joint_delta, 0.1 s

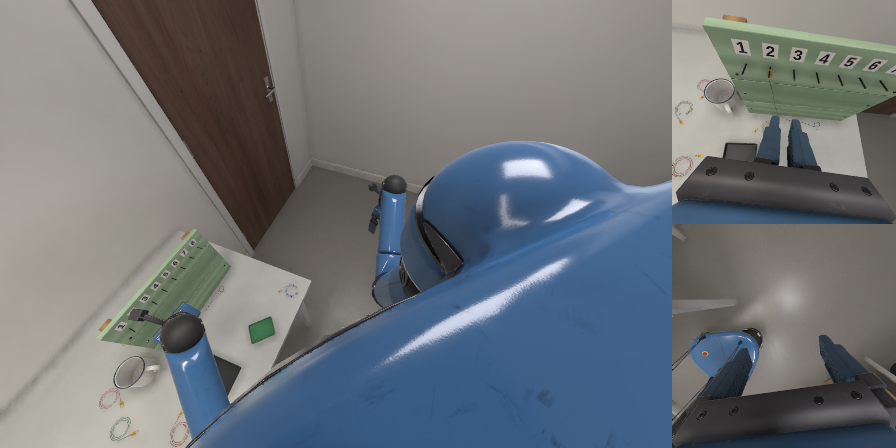R joints 46 9 103 2 -108 130, 373 -511 202, 8 -3 -100, 8 -100 4, 94. L joints -13 -11 125 -26 -79 -146, 485 224 262, 62 30 -73, 43 -90 -2, 15. Torso joints 809. Base. Camera 85 -45 943, 44 -36 -82, -63 -78 0

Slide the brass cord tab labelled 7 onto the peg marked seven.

R499501498499501501500 L526481454440609556500
